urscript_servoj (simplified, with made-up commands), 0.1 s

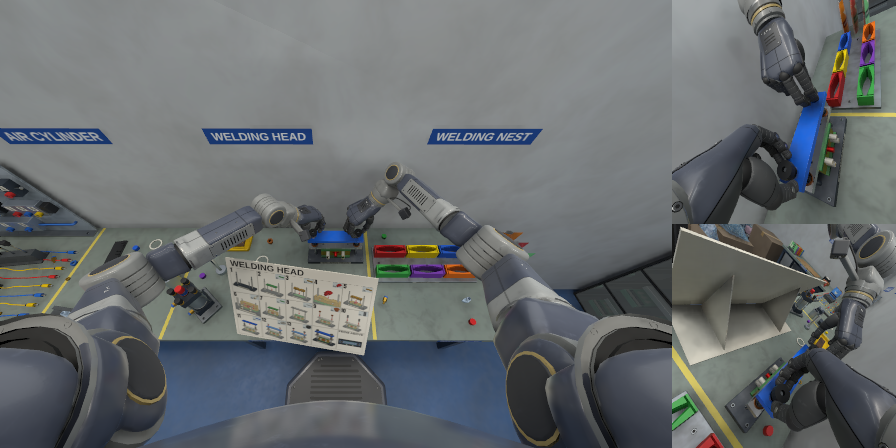R joints 18 58 -68 43 91 -80 -94, 533 -77 175, 0 0 -100, -33 94 0, 20, tips 15 29 124, 24 64 125, 6 64 125, -10 43 55, -22 42 50. L joints 41 55 -95 80 57 -44 -1, 531 79 175, 0 0 -100, -71 70 0, 30, tips 15 -24 124, 24 -69 125, 6 -69 125, -10 -40 66, -21 -39 60. Torso joints 770. Base. Head 0 54. Camera 107 0 821, 58 0 -81, 0 -100 0
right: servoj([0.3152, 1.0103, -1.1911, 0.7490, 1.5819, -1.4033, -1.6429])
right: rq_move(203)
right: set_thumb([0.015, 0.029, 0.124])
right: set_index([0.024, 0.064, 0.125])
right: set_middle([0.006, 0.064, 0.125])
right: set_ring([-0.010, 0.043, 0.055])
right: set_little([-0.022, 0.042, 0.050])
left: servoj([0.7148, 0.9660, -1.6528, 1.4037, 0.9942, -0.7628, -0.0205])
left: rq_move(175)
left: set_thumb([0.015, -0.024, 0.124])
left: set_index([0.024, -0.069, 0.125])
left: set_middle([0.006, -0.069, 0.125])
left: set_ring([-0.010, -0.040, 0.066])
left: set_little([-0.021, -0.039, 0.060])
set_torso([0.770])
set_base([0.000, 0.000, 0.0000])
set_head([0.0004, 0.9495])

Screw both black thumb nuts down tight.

right: servoj([0.3129, 1.0107, -1.1909, 0.7441, 1.5817, -1.4019, -1.6455])
right: rq_move(242)
right: set_thumb([0.017, 0.046, 0.120])
right: set_index([0.023, 0.056, 0.123])
right: set_middle([0.006, 0.056, 0.122])
right: set_ring([-0.011, 0.042, 0.056])
left: servoj([0.6944, 0.8524, -1.5941, 1.4845, 0.5557, -0.9140, 0.5095])
set_base([0.000, 0.000, 0.0002])
